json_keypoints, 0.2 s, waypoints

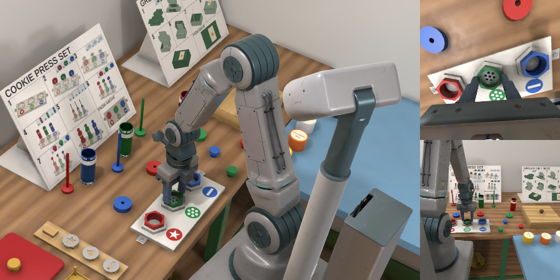R 383 -57 45, -1 0 -100, -7 -100 0, 47. Base. Camera -344 1019 1367, 39 -65 -65, -78 -61 13
{"arm": {"points": [383.7, -56.7, 165.0, 385.5, -23.9, 44.9, 380.6, -90.5, 45.1]}, "base": [0.0, 0.0, 0.000]}

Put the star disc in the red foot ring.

{"arm": {"points": [383.7, -54.4, 175.9, 385.7, -21.6, 55.8, 380.7, -88.2, 56.1]}}
